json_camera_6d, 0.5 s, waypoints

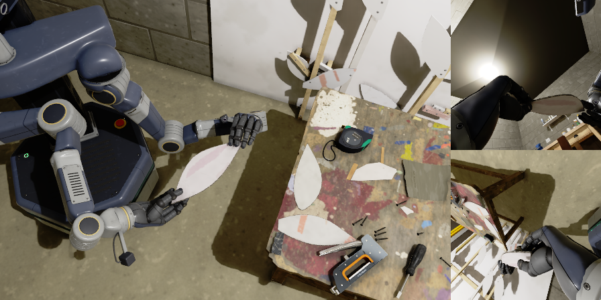R -115 119 880, 78 -61 15, 20 47 86, 24, tips 15 27 125, 21 66 125, 4 67 125, -12 67 122, -28 69 109. L 23 -17 939, -30 74 -60, 6 65 76, 0, tips 15 -41 123, 22 -53 126, 5 -54 125, -13 -47 121, -27 -50 110. Camera 928, 0 -51 -86
{"right": {"position": [-0.115, 0.119, 0.880], "rotation": [0.596, 0.635, -0.491, 0.204, 0.472, 0.857], "gripper": 0.024, "thumb": [0.015, 0.027, 0.125], "index": [0.021, 0.066, 0.125], "middle": [0.004, 0.067, 0.125], "ring": [-0.012, 0.067, 0.122], "little": [-0.028, 0.069, 0.109]}, "left": {"position": [0.023, -0.017, 0.939], "rotation": [-0.953, -0.190, 0.236, 0.060, 0.645, 0.762], "gripper": 0.000, "thumb": [0.015, -0.041, 0.123], "index": [0.022, -0.053, 0.126], "middle": [0.005, -0.054, 0.125], "ring": [-0.013, -0.047, 0.121], "little": [-0.027, -0.050, 0.110]}}

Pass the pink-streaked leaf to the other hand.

{"right": {"position": [-0.115, 0.119, 0.880], "rotation": [0.596, 0.635, -0.491, 0.203, 0.473, 0.857], "gripper": 0.007, "thumb": [0.015, 0.037, 0.125], "index": [0.021, 0.058, 0.125], "middle": [0.004, 0.058, 0.125], "ring": [-0.012, 0.057, 0.122], "little": [-0.028, 0.059, 0.109]}, "left": {"position": [0.023, -0.017, 0.939], "rotation": [-0.953, -0.190, 0.235, 0.060, 0.646, 0.761], "gripper": 0.000, "thumb": [0.014, -0.063, 0.113], "index": [0.019, -0.033, 0.117], "middle": [0.005, -0.045, 0.121], "ring": [-0.012, -0.044, 0.119], "little": [-0.027, -0.050, 0.110]}}
